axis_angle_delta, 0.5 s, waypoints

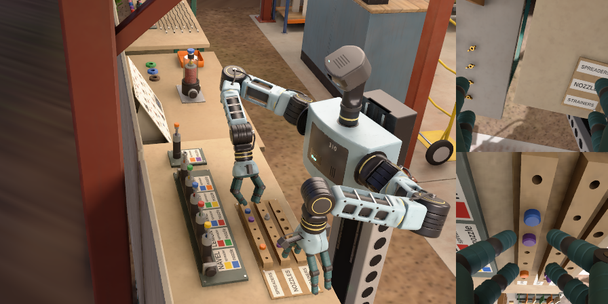R 349 -76 964, 6 48 -87, -99 13 0, 27, tips 18 -22 131, 19 21 131, -19 21 131, -19 -21 131. L 463 401 1126, 0 0 -100, 0 -100 0, 112, tips 19 66 131, 19 -66 131, -19 -66 131, -19 66 131. Base. Camera 1113 1166 2076, -40 -74 -54, -89 45 5

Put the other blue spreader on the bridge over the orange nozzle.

right position: 0.1 1.1 -3.4; rotation: 0.84 -0.32 0.44 0.1; gripper: 2.7; thumb: 0.0 -0.1 0.0; index: 0.0 0.0 0.0; middle: 0.0 0.0 0.0; ring: 0.0 0.0 0.0
left position: 0.0 0.0 0.0
base: 0.0 0.0 0.0
